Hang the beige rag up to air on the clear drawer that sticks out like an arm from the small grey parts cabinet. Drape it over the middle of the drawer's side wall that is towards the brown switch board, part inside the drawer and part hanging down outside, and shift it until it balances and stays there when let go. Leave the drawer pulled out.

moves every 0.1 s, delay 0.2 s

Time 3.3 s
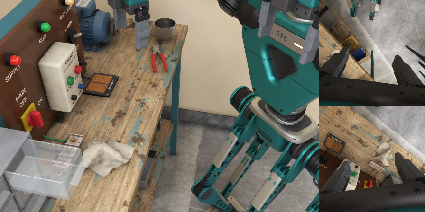C542 R483614438500600500554500416094e495571509 L558593394500600500554500416094e614557350

hold
R499502499500501500500
R498506497500503500493
R495513493500507500500
R491520488500510500490
R488526485500513500500
R487531483500516500493
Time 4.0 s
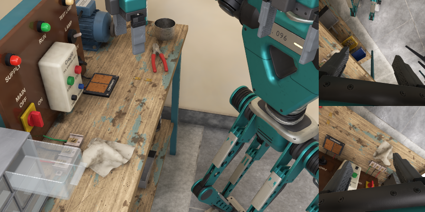C542 R481619434500600500545500411081e494572506 L558593394500600500554500416094e614557350

R487532482500517500500e494506482
R486532482500517500493e495506480
R486532481499516500500e494508480
R486532482499516501494
R486531482500517501500
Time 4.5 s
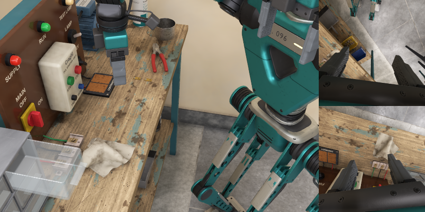C542 R473637424501600500515500401067e490576496 L558593394500600500554500416094e614558350

R486532482500517500493
R487532482500516500500
R487532482500516500494
R486531482499516501500
R486532482499516501494
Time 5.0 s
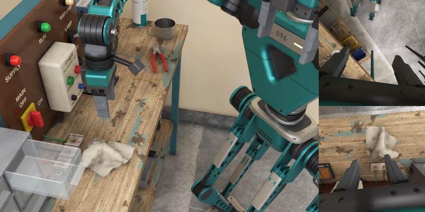C542 R466655414501600501483501401047e487584483 L558593394500600500554500416094e614557350

R487530483500516500500
R489527484500514500500
R491521488499511501500
R494513492499507501500
R497506496500503500500
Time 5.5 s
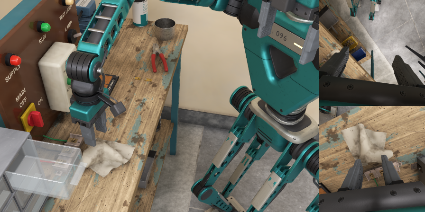C542 R459670406500600500456500410041e486595471 L558593394500600500554500416094e614557350

R499502499500501500500
hold
hold
R500501500
R500505500
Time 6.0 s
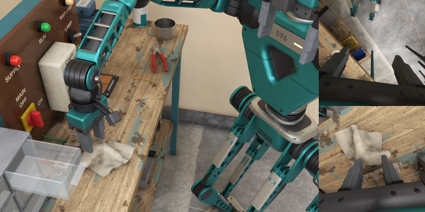C542 R458672405500600500454500411041e486596469 L558593394500600500554500416094e614557350

R500512500
R500520500
R500525500
R500528500
R500527499500500500497
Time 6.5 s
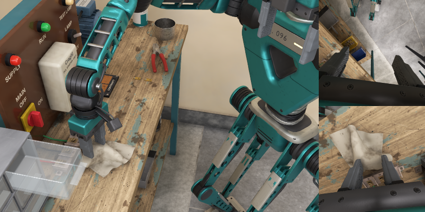C542 R458680405500600500454500411041e486601468 L558593394500600500554500416094e614558350

R500522500e498517498
R500515500e498514501
R500507500
hold
hold
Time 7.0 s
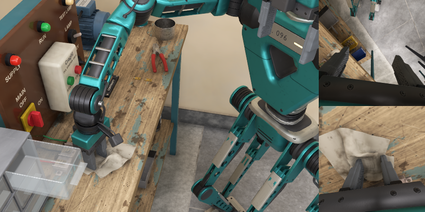C542 R458690404500600500454500411038e485608468 L558593394500600500554500416094e614557350

R501503501500500500490
R501503501501500500490
R500503501501500499490
R500504501501500499490
R501504502501500499490
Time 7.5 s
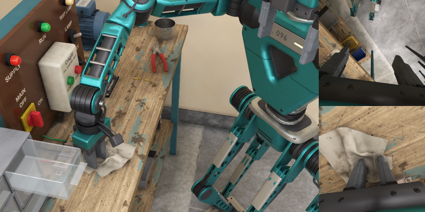C542 R458690404500600499454499411020e485608468 L558593394500600500554500416094e614557350

R501504502501500500491
R501504502501500500495
R501504502501500499495
hold
R502504501
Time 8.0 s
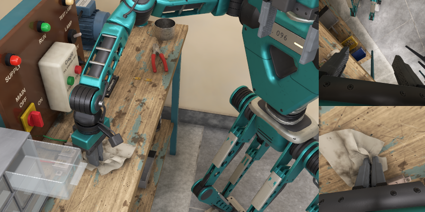C542 R458690404500600499454499411007e485608468 L558593394500600500554500416094e614557350

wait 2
R502497501500499500500
R502488501500499501500
R500472500499499502490
R500458499497497503500
R499451498496496505500
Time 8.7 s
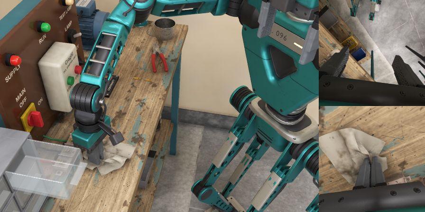C542 R458686404499600499455499411006e485604470 L558593394500600500554500416094e614557350

R498448497495496506500
R497446495494495507500
R496446494493494508500e507471514
R496446493493494509500
R496446492493494509500
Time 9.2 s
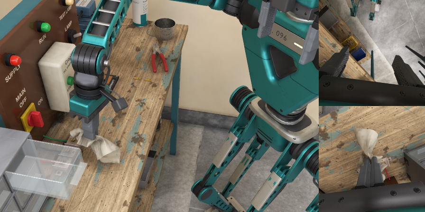C542 R457658403488599489463485408002e487588478 L558593394500600500554500416094e614558350

R496449492492494509500
R493453490492494509500
R488463481493494508500
R485474473494495507500
R486486475496496505500
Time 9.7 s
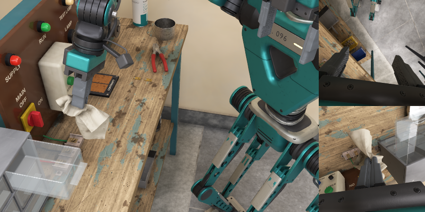C542 R454629397473592473478466408002e490579482 L558593394500600500554500416094e614558350

R491493483497498503500
R496498492498499502500
hold
R500500500
hold
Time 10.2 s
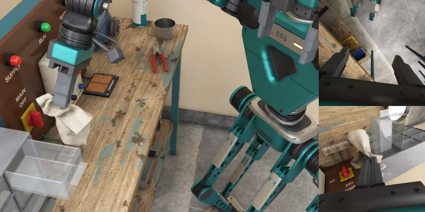C542 R449624388469589466485460410002e491580476 L558593394500600500554500416094e614558350

hold
hold
hold
hold
hold
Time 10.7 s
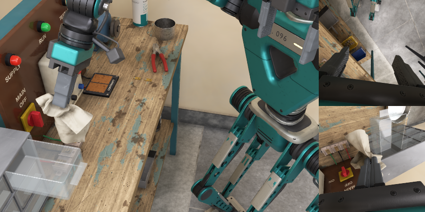C542 R449624388469589466485460410002e491580476 L558593394500600500554500416094e614558350

hold
hold
hold
hold
hold
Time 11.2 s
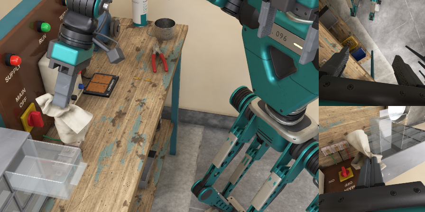C542 R449624388469589466485460410002e491580476 L558593394500600500554500416094e614558350

hold
hold
hold
hold
hold
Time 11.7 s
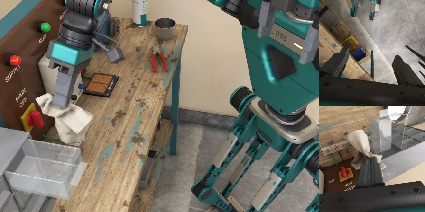C542 R449624388469589466485460410002e491580476 L558593394500600500554500416094e614558350

R498499495
R495497488
R492495479
R489495473
R491505476
R494515483499500501500
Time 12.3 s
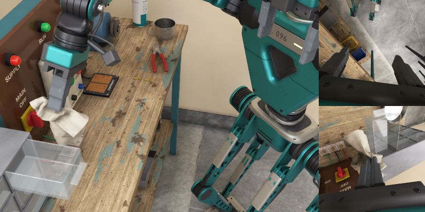C542 R446622381469589466485460410002e494583464 L558593394500600500554500416094e614558350

R495520489
R496521491
R497520490
R498517489
R498512490
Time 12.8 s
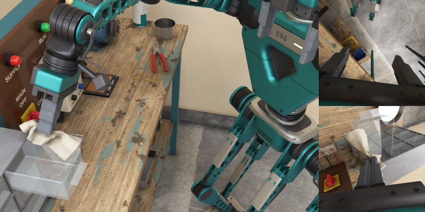C542 R443632372468588465485459410002e495590456 L558593394500600500554500416094e614558350

R498509492
R499505495
hold
hold
hold
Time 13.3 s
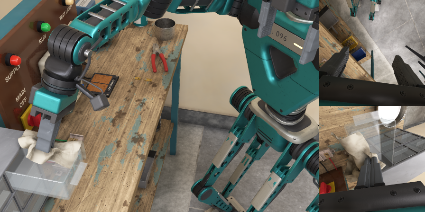C542 R442637369468588465485459410002e496594452 L558593394500600500554500416094e614558350

hold
hold
hold
hold
hold
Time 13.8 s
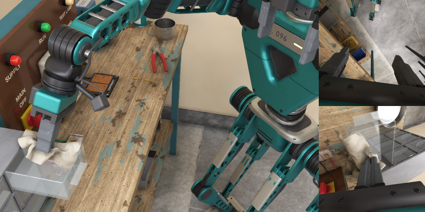C542 R442636369468588465485459410002e496594452 L558593394500600500554500416094e614558350

hold
hold
R499499497500500500524
R499498494
R499498493
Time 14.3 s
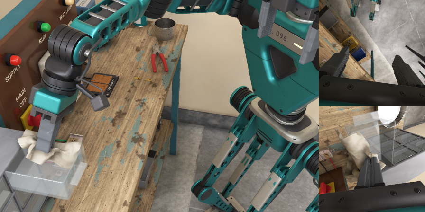C542 R442636369468588465485459410002e497595451 L558593394500600500554500416094e614558350

R499498495
hold
R500499499
R501495501
R504491504
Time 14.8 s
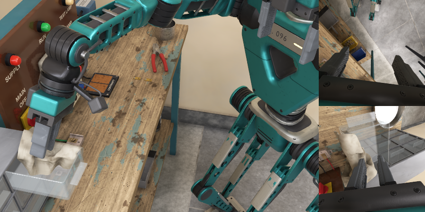C542 R442635366468588465485459410026e500597446 L558593394500600500554500416094e614558350

R506482508
R509475511500500500510
R513471514
R516470517500500500540e496471526
R519471521e497470531
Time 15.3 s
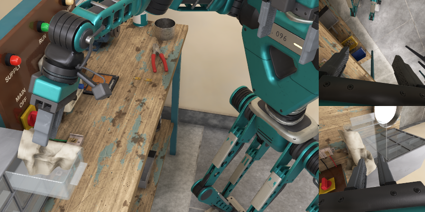C542 R445626370468588465485459410031e497587455 L558593394500600500554500416094e614558350

R522473524500500499540e498473533
R520476524500500499534
R517480520501500499532
R513486514
R508492508500500500500
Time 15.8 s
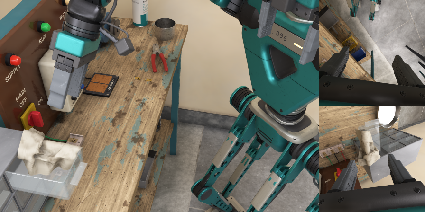C542 R456611382468588465485459410076e496573471 L558593394500600500554500416094e614558350

R503496503
hold
hold
hold
hold
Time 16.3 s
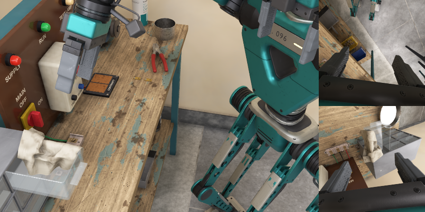C542 R459608385468588465485459410094e497572474 L558593394500600500554500416094e614558350

hold
hold
hold
hold
hold
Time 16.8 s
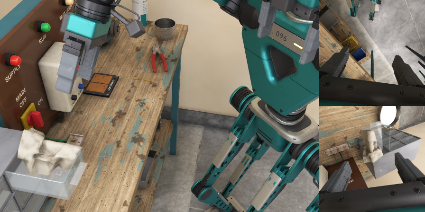C542 R459608385468588465485459410094e497572474 L558593394500600500554500416094e614558350

hold
hold
hold
hold
hold
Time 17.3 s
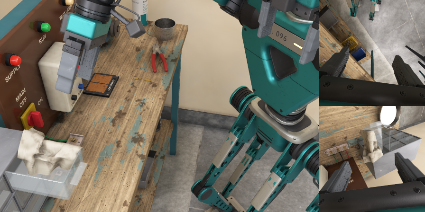C542 R459608385468588465485459410094e497572474 L558593394500600500554500416094e614558350

done
